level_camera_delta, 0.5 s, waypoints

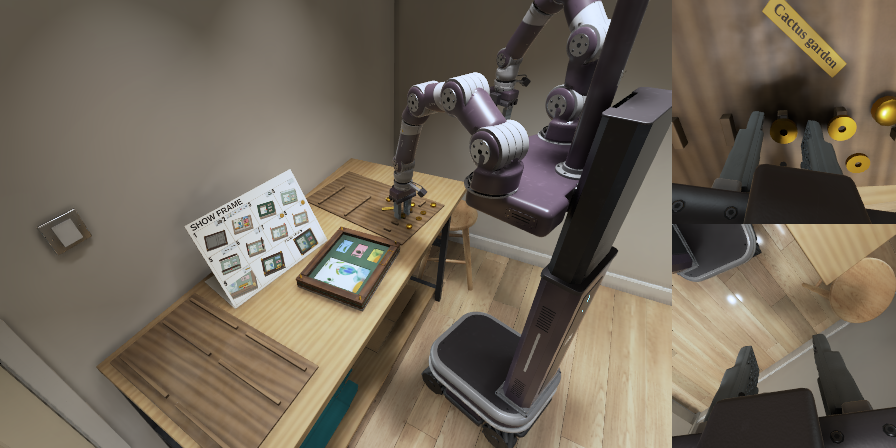R 547 553 1287, -1 100 0, -48 -1 87, 50. L 184 840 1157, 0 100 1, 84 0 54, 36. Base. Camera 870, -6 60 80, 100 9 0

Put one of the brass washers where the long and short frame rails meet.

R499500500 L500495500500500500481 B500500500
